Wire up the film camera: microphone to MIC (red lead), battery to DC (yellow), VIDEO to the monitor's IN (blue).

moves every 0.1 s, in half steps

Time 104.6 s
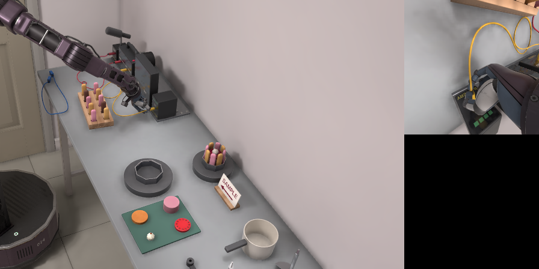C540 R479812652580560495456564563001t515526591i519542591m506537557r492533552l482533547e417725610

R506498510m500500498r500500498
R508498511m500500498r500500498l500501498
R510498512i499494497m500500498r500501498
R511498513m500500498
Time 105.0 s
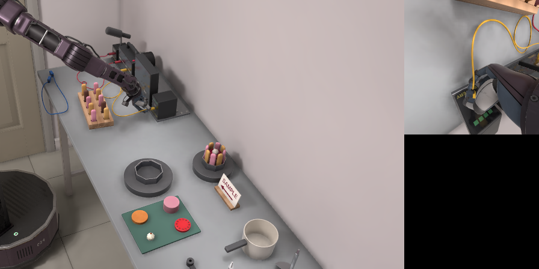C540 R480812652580560495456564563000t516530589i518541590m506537554r492534549l482534544e417726611

R510498515t499506498m500501498l500501499
R512496515r500501499l500501499
Ri501495498
hold
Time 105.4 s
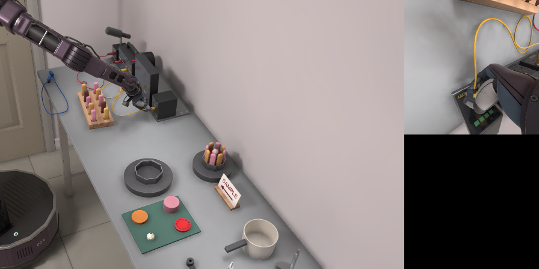C540 R480812652580560495456564563000t516531589i517539589m506538552r492535548l482535543e417727612

hold
R515496515r499501499
R517496516
R518494518
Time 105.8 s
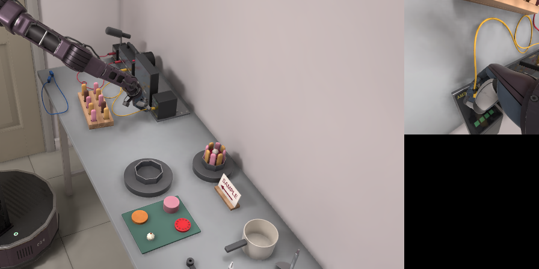C540 R480813652580560496455564563000t516531589i517539589m506538552r491536547l482535543e417728612

R518494518
hold
hold
R519494519
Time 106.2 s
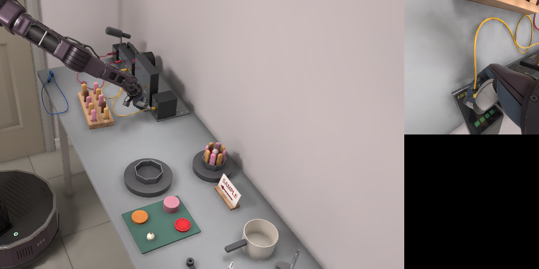C540 R480813652580560496455564563000t516530588i517539589m506538552r491536547l482535543e417728612

hold
R513494514
R503494506
R495496502
